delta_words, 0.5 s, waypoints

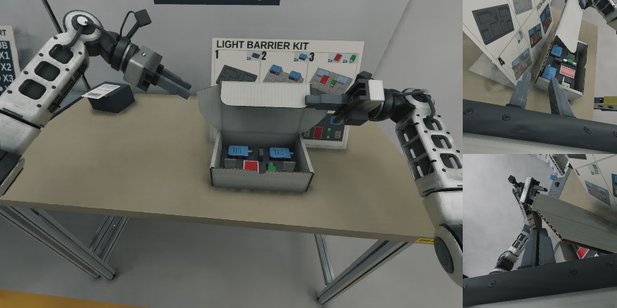R 174 204 400, -100 -1 9, 4 84 54, 2. L -111 201 455, 82 57 9, 11 0 -99, 30. Base. Head 10 42. Camera 394, 0 67 74, 100 0 0

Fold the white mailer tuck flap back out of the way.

R right 1 down 14 away 11 tipaway 19 cw 1 tipright 2 close 2 L right 0
